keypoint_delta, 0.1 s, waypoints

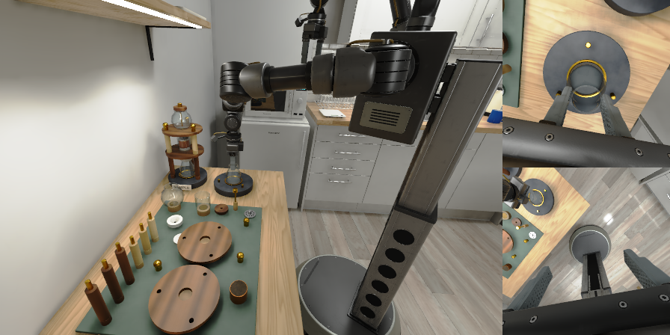R 240 35 995, 0 100 0, 61 0 79, 110. L -67 480 921, 0 100 0, 1 0 100, 44. Base. Camera 1361, 2 47 88, 100 -3 0

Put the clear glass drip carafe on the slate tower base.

R500500500 L501503501501499495499499504 B500500500
